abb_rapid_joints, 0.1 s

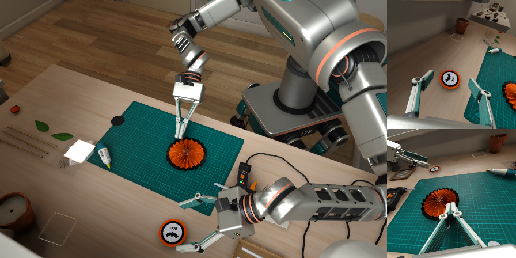R joints 90 9 -73 103 -165 67 16, 649 187 30, 47 69 -54, 82 -57 0, 0. L joints 43 69 -3 104 -117 60 -25, 734 500 61, 76 -29 -59, -36 -93 0, 99. Torso joints 102. Camera 793 770 775, -20 -61 -77, -94 33 -1
T_ROB_R: MoveAbsJ [90.1,9.2,-72.6,103.4,-165.0,67.4,16.2], vmax, fine, tool0;
T_ROB_R: g_MoveTo 0.0;
T_ROB_L: MoveAbsJ [42.8,69.0,-2.7,103.6,-116.8,60.1,-24.8], vmax, fine, tool0;
T_ROB_L: g_MoveTo 99.5;
Set_torso [101.9];

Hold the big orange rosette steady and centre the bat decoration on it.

T_ROB_R: MoveAbsJ [92.8,9.7,-75.4,103.1,-163.8,65.9,19.3], vmax, fine, tool0;
T_ROB_R: g_MoveTo 0.1;
T_ROB_L: MoveAbsJ [45.8,66.7,-6.1,101.7,-118.5,59.7,-25.4], vmax, fine, tool0;
